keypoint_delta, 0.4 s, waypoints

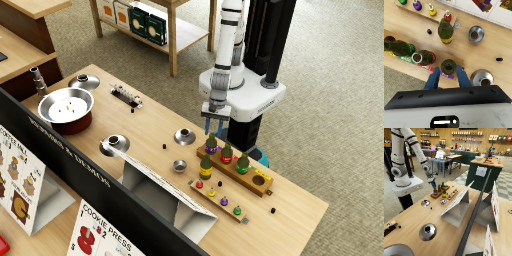R 104 942 891, -8 95 -32, -97 -1 23, 39. Camera 1086, 1 72 70, 100 -2 0

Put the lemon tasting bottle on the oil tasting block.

R484465440510500499495500503
